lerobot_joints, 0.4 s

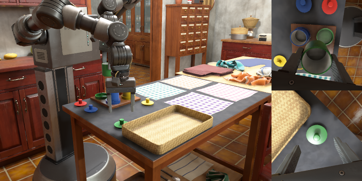R joints 108 15 -130 73 -60 26 -164, 631 -222 76, 0 0 -100, -74 -67 0, 75. L joints 124 -2 -106 112 -56 25 96, 388 -36 187, -3 -8 -100, -93 38 0, 59. Torso joints 642. Base. Camera 1182 -866 418, -57 76 -30, 80 59 -1
{"right_j1.pos": 107.9, "right_j2.pos": 15.2, "right_j3.pos": -130.0, "right_j4.pos": 73.1, "right_j5.pos": -60.4, "right_j6.pos": 26.5, "right_j7.pos": -163.5, "right_grip.pos": 68, "left_j1.pos": 123.9, "left_j2.pos": -1.7, "left_j3.pos": -105.5, "left_j4.pos": 112.2, "left_j5.pos": -55.9, "left_j6.pos": 24.6, "left_j7.pos": 95.8, "left_grip.pos": 54, "t1.pos": 642.4, "forward.pos": 0.0, "left.pos": 0.0, "turn_left.pos": 0.0}

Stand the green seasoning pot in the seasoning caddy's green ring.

{"right_j1.pos": 107.9, "right_j2.pos": 15.1, "right_j3.pos": -130.1, "right_j4.pos": 73.0, "right_j5.pos": -60.4, "right_j6.pos": 26.5, "right_j7.pos": -163.5, "right_grip.pos": 68, "left_j1.pos": 120.0, "left_j2.pos": -6.2, "left_j3.pos": -106.7, "left_j4.pos": 117.2, "left_j5.pos": -53.8, "left_j6.pos": 17.3, "left_j7.pos": 95.4, "left_grip.pos": 45, "t1.pos": 642.3, "forward.pos": 0.2, "left.pos": 0.0, "turn_left.pos": 0.0}
